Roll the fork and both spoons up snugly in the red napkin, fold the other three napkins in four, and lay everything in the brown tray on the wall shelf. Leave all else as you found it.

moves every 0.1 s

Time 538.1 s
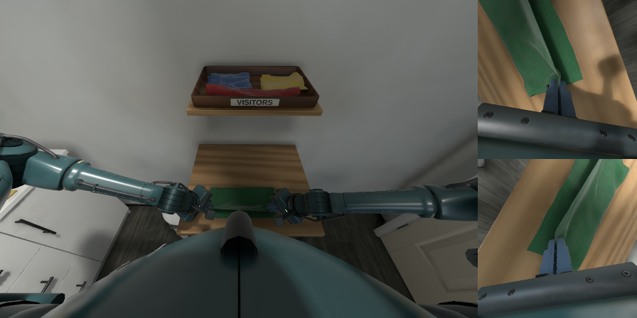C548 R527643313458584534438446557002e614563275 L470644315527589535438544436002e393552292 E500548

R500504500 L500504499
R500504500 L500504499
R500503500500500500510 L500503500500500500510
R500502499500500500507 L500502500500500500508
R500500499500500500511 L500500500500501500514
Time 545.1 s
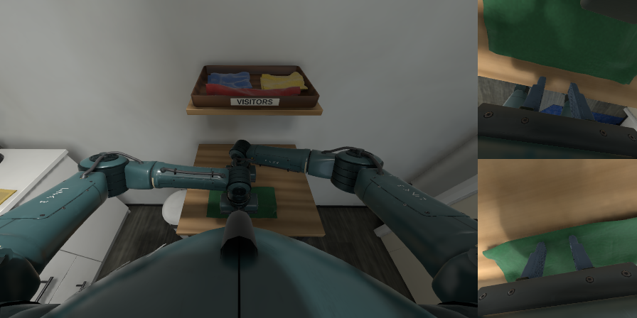C548 R501646334500600496600500499039e563572300 L499641301500600494600500499039e424573299 E500548

R500508500 L501502500
R500506500 L501502500
R500503500500500500497 L500501500
hold
hold
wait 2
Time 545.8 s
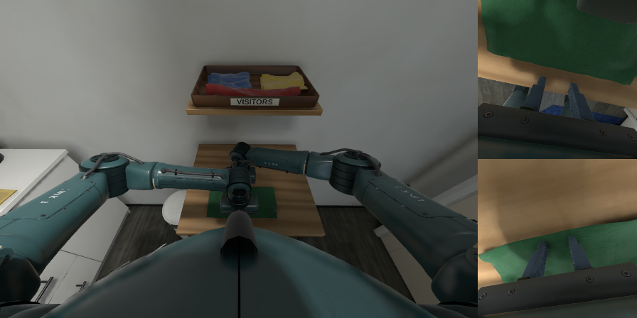C548 R500648334500600496600500499036e563573300 L499642301500600494600500499039e425573299 E500548

R500501500500500500495
hold
hold
hold
R500501500500500500494
hold
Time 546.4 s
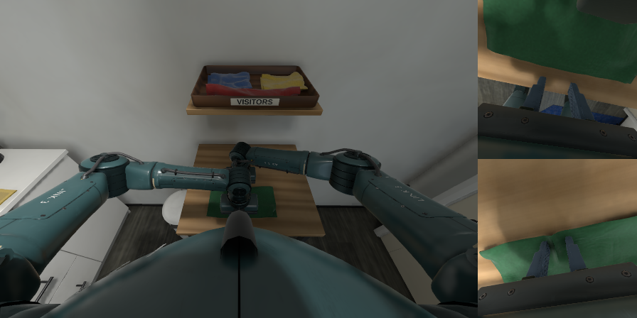C548 R500648334500600496600500499026e563573300 L499642301500600494600500499039e424573299 E500548

hold
hold
R500501500500500500494
hold
hold
hold
